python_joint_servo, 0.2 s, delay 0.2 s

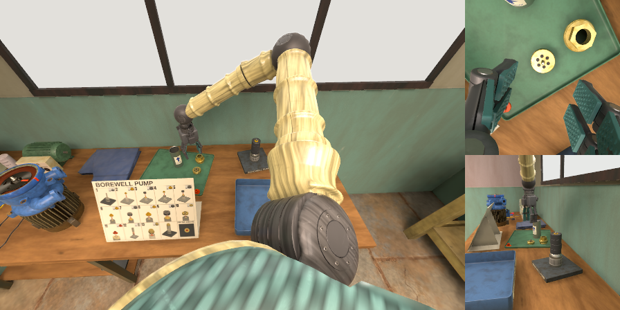R joints 125 62 26 103 101 56 53, 667 -516 168, -1 0 -100, -42 -91 0, 64. Torso joints 728. Base. Head -55 45. Camera 96 -70 848, 40 -57 -71, -82 -57 0
arm.servo_j([2.177, 1.084, 0.456, 1.792, 1.754, 0.983, 0.927])
arm.gripper.move(0.064)
torso.move(0.728)
base.move(0.000, 0.000, 0.000)
head.move(-0.963, 0.792)

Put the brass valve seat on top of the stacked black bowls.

arm.servo_j([2.051, 1.046, 0.460, 1.752, 1.727, 0.866, 0.944])
head.move(-0.961, 0.792)
